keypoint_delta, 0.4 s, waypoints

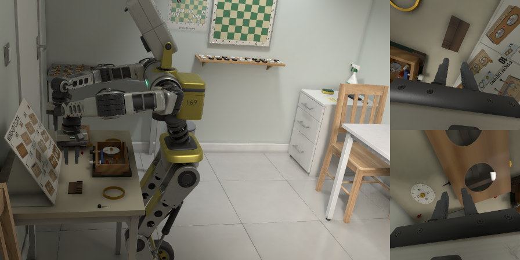R -543 769 1793, 0 100 0, 100 0 4, 28. L -398 752 1452, 0 100 0, -93 0 -38, 26. Base. Camera 854, 4 37 93, 99 -11 0

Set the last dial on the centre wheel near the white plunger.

R406518485500499504500499497 L500500500 B500500500
